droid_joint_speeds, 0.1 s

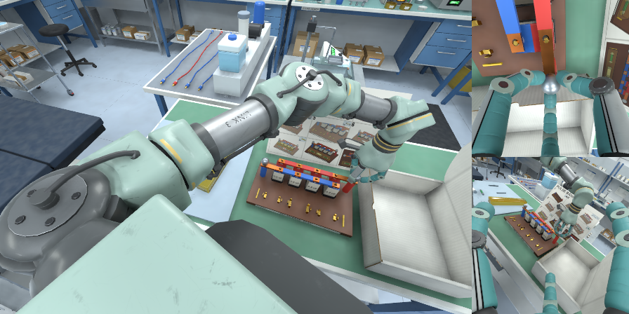R joints -13 32 58 140 -88 99 -144, 279 -277 332, 52 84 -12, 84 -53 -11, 142, tips 0 -82 147, 71 41 147, -71 41 147. L joints 90 -4 -112 52 -102 87 72, 590 -38 107, 1 0 -100, 73 68 1, 20, tips 0 17 146, 14 -8 146, -18 -11 146. Torso joints 456. Base. Head 39 51. Camera 84 45 636, 49 39 -78, 62 -78 0

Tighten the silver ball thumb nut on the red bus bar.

[0.00, 0.00, 0.01, 0.00, 0.01, 0.00, 0.00, 0.00, 0.000, 0.000, 0.000, 0.000, 0.000, 0.000, 0.000, 0.000, 0.000, 0.03, -0.02, -0.08, -0.03, 0.11, -0.01, -2.12, 0.97, 0.000, -0.020, -0.011, -0.020, 0.014, -0.021, 0.019, 0.015, -0.016, 0.000, 0.000, 0.000, 0.00, 0.00, 0.00]
